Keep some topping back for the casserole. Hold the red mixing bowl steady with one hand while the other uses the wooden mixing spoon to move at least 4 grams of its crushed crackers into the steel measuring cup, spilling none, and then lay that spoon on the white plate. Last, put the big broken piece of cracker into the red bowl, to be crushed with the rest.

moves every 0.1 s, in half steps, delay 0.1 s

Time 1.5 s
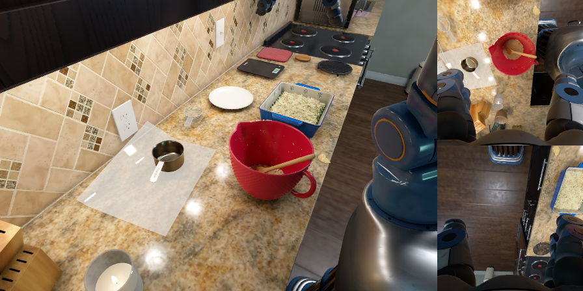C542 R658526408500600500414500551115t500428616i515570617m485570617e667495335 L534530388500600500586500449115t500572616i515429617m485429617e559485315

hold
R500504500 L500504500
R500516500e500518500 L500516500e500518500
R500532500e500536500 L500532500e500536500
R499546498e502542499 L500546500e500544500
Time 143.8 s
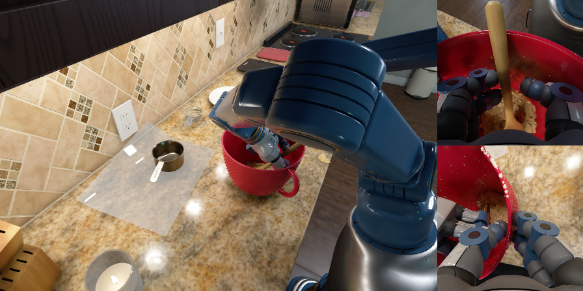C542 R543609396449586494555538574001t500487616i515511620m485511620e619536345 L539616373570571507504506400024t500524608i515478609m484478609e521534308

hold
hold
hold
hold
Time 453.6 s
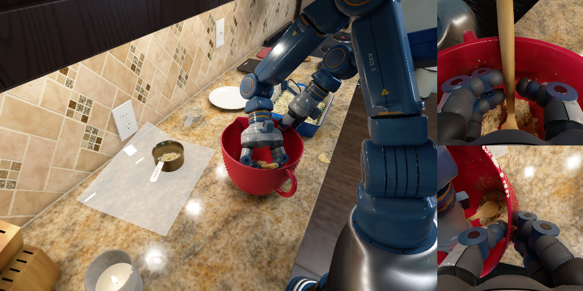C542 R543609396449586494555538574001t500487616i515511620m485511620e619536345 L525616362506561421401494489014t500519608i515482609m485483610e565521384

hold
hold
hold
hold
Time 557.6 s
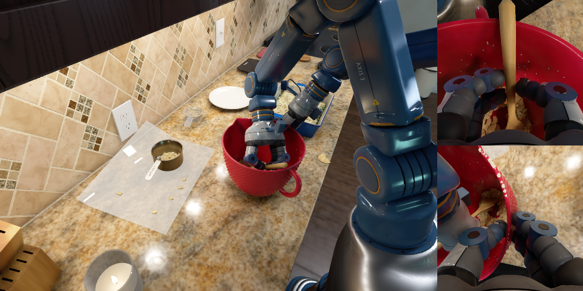C542 R543609396449586494555538574001t500487616i515510620m485511620e619536345 L527617364505567426407477473012t500518607i515484609m485484609e551517369

Lt500501500i500498500
L500500500502498499500
L500500500504490492500m500499500
L500500500507484487500
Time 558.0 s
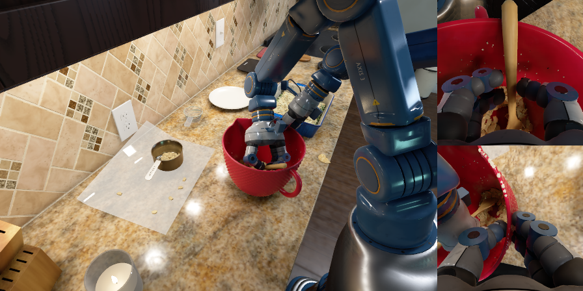C542 R543609396449586494555538574001t500487616i515510620m485512620e619536345 L527617364506567426407477472015t500519607i515482609m485482609e550517369

L500500500511482484500
L502498499509480483500
L500498500509480483500
L500500500507484487500
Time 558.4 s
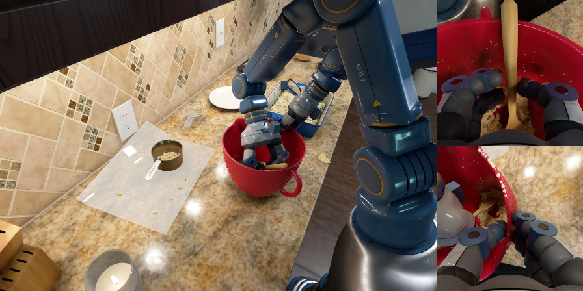C542 R543609396449586494555538574001t500487616i515510620m485512620e619536345 L527617364523570433410490459015t500520607i515482609m485482609e548518369

L500500500505492494500
hold
hold
hold
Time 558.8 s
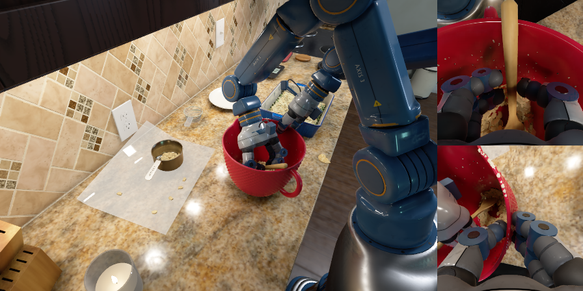C542 R543609396449586494555538574001t500487616i515510620m485512620e619536345 L527617364533571437412498452015t500520607i515482609m485482609e547518369

hold
hold
hold
hold
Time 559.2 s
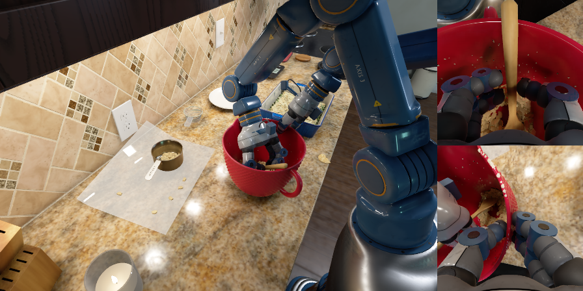C542 R543609396449586494555538574001t500487616i515510620m485512620e619536345 L527617364532571437412498452015t500520607i515482609m485482609e547518368

hold
hold
hold
hold
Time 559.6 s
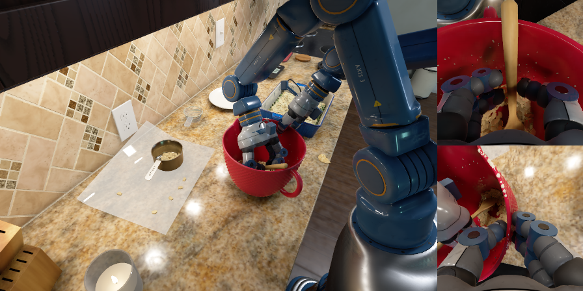C542 R543609396449586494555538574001t500487616i515510620m485512620e619536345 L527617364532571437412498452015t500520607i515482609m485482609e547518368

hold
hold
L500502497505490491500t500497500i500503500m500503500
L499502496509480483500t500499500i500501500m500501500
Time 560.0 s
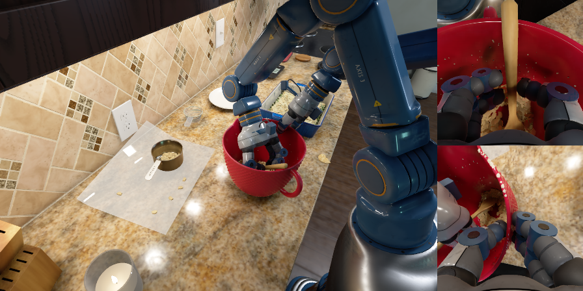C542 R543609396449586494555538574001t500487616i515510620m485512620e619536345 L527617364532571437412498452015t500520607i515482609m485482609e547518368

L498502497507484487500t500496498i500503499m500504498
L499500498t500499500i500501500m500501500
Lt500498499i500502499m500502499
Lt500496498i500503498m500503498
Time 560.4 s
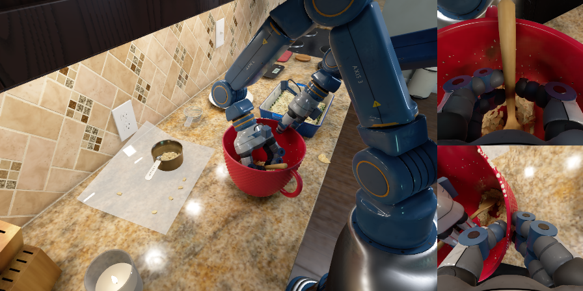C542 R543609396449586494555538574001t500487616i515510620m485512620e619536345 L527617364545570445418508443011t500517607i515484609m485484609e545520369

Lt500495496i500504497m500505497
Lt500496497i500503498m500504498
Li500503499
hold
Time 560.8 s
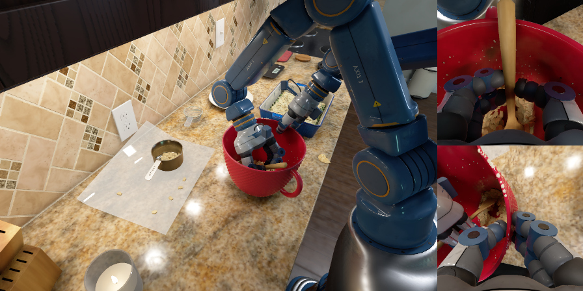C542 R543609396449586494555538574001t500487616i515510620m485512620e619536345 L527617364544570445418507444009t500516606i515485608m485485608e545519369

hold
hold
hold
hold
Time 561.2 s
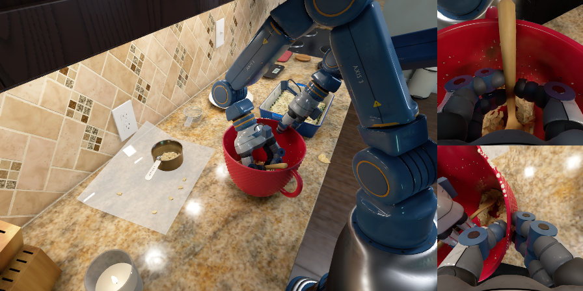C542 R543609396449586494555538574001t500487616i515510620m485512620e619536345 L527617364544570445418507444008t500516606i515485608m485485608e545519369

Lt500497499
hold
hold
hold
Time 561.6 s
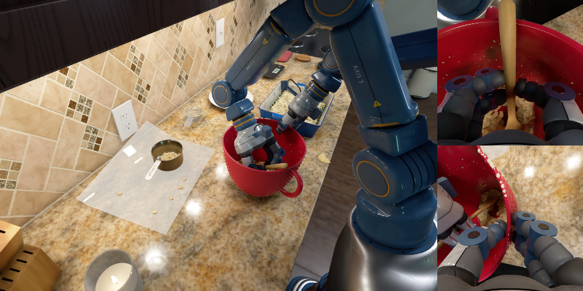C542 R543609396449586494555538574001t500487616i515510620m485512620e619536345 L527617364544570445418507444008t500516607i515486608m485485608e545519369

Lm500502499
hold
hold
Li500501499
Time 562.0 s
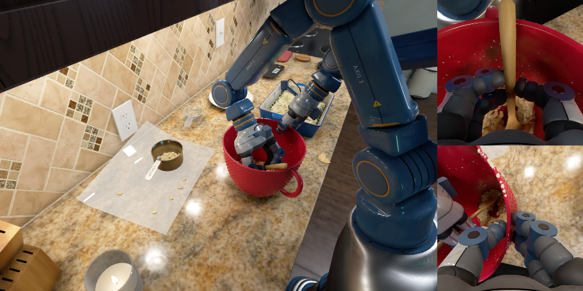C542 R543609396449586494555538574001t500487616i515510620m485512620e619536345 L527617364544570445418507444008t500516607i515486608m485485608e545519369

Li500501500
Lm500502500
hold
hold
